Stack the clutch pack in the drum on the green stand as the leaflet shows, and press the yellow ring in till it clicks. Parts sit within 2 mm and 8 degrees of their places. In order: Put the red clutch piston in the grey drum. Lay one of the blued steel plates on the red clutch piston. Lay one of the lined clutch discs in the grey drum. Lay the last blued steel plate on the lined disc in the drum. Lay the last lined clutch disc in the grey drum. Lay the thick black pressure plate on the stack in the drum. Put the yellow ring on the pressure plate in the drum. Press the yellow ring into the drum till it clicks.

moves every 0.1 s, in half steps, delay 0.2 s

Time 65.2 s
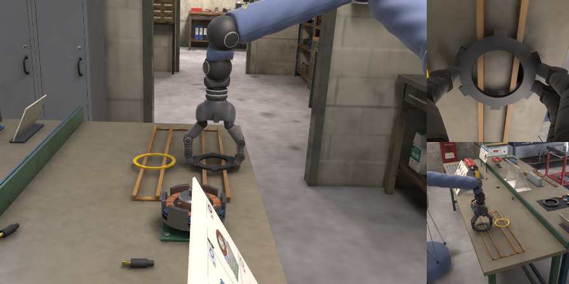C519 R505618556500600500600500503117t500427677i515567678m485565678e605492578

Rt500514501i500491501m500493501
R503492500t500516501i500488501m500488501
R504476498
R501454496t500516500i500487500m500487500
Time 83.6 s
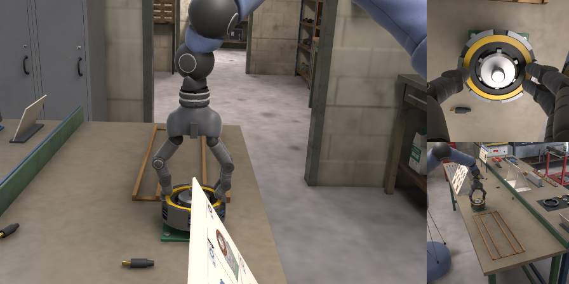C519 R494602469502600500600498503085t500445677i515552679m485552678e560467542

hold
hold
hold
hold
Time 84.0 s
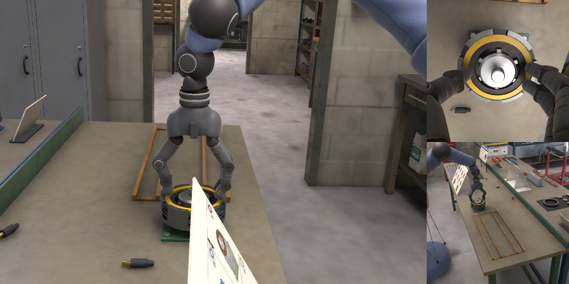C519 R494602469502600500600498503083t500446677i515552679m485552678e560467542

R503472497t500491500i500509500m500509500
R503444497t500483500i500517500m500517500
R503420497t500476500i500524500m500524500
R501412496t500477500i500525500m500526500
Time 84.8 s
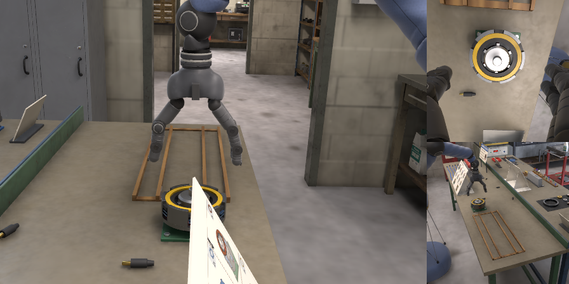C519 R494581469501600500600499503150t500413677i515586679m485586679e568459541

R501466499m500501500
hold
hold
hold
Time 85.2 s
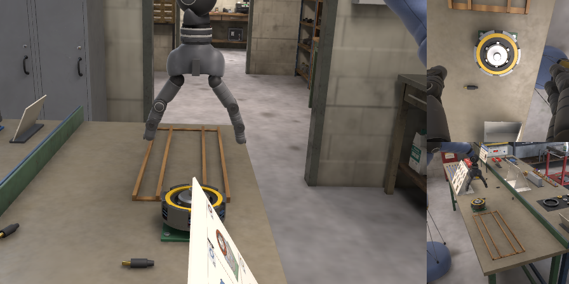C519 R494572469501600500600499503152t500408676i515591678m485591678e573454539

R503498497
hold
hold
hold
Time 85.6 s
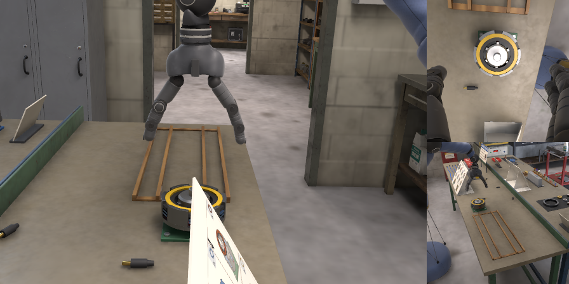C519 R494572469502600500600498503152t500407676i515591678m485591678e573454539

hold
hold
hold
hold
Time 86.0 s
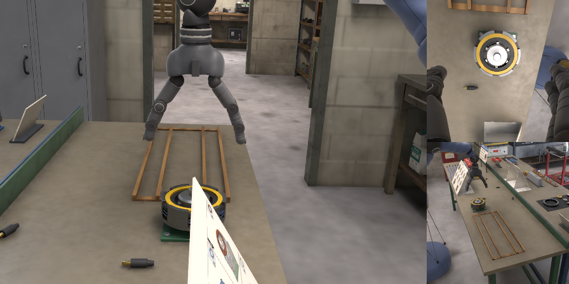C519 R494572469502600500600498503152t500407676i515591678m485591678e573454539

hold
hold
hold
hold
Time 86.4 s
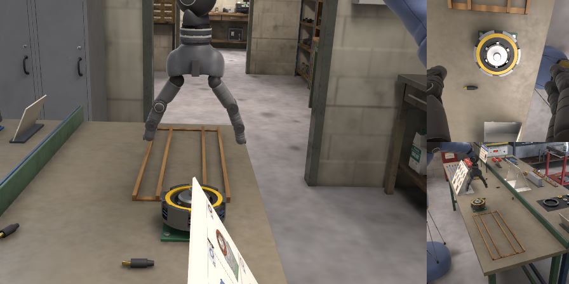C519 R494572469502600500600498503152t500407676i515591678m485591678e573454539

hold
hold
hold
hold
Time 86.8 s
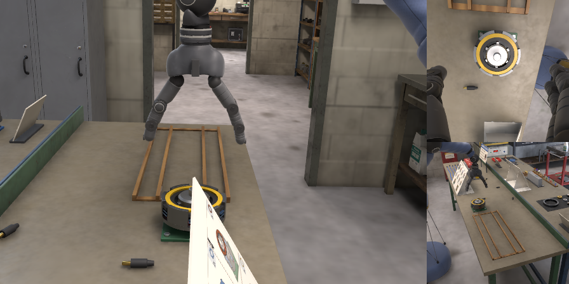C519 R494572469502600500600498503152t500407676i515591678m485591678e573454539

done
